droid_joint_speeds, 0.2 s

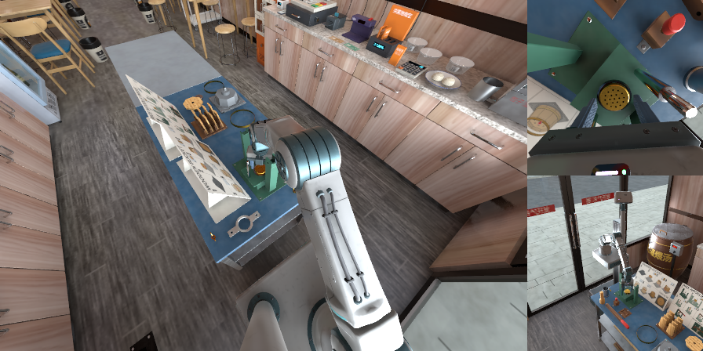R joints -77 55 -3 77 4 49 25, 212 598 847, -1 -1 -100, 75 -67 0, 66. Torso joints 536. Base. Head 56 59. Camera -38 208 1532, 29 43 -85, 83 -56 0

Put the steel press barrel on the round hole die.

[0.04, -0.35, 0.00, 0.02, -0.04, 0.33, -0.03, 0.40, 0.000, 0.000, 0.000, 0.00, 0.00, 0.00]
